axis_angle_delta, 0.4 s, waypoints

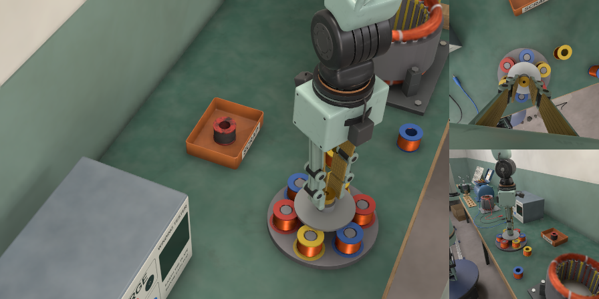R 424 440 97, 0 0 -100, 86 -51 0, 30. Camera -368 262 1066, 61 29 -74, 42 -91 -1

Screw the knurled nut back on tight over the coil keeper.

position: 0.0 0.0 0.0; rotation: 0.38 -0.14 0.91 0.1; gripper: 4.1
